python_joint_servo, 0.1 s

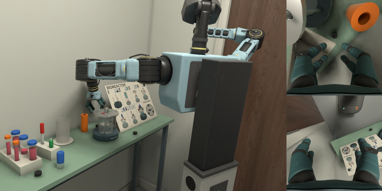R joints -2 125 24 116 -50 92 124, 366 -301 411, 0 0 -100, 0 100 0, 112, tips 19 -66 131, 19 66 131, -19 66 131, -19 -66 131. L joints 82 45 -97 72 -83 64 78, 587 255 118, 13 -21 -97, 60 79 -9, 36, tips 19 26 131, 19 -26 131, -19 -26 131, -19 26 131. Torso joints 771. Base. Camera -627 680 546, 82 -51 -24, -51 -86 8
right.servo_j([-0.027, 2.178, 0.417, 2.018, -0.867, 1.600, 2.172])
right.gripper.move(0.112)
right.move_thumb(0.019, -0.066, 0.131)
right.move_index(0.019, 0.066, 0.131)
right.move_middle(-0.019, 0.066, 0.131)
right.move_ring(-0.019, -0.066, 0.131)
left.servo_j([1.432, 0.788, -1.696, 1.252, -1.457, 1.117, 1.358])
left.gripper.move(0.036)
left.move_thumb(0.019, 0.026, 0.131)
left.move_index(0.019, -0.026, 0.131)
left.move_middle(-0.019, -0.026, 0.131)
left.move_ring(-0.019, 0.026, 0.131)
torso.move(0.771)
base.move(0.000, 0.000, 0.000)

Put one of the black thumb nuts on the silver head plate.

left.servo_j([1.369, 0.733, -1.704, 1.181, -1.468, 1.054, 1.338])
left.gripper.move(0.035)
left.move_index(0.019, -0.025, 0.131)
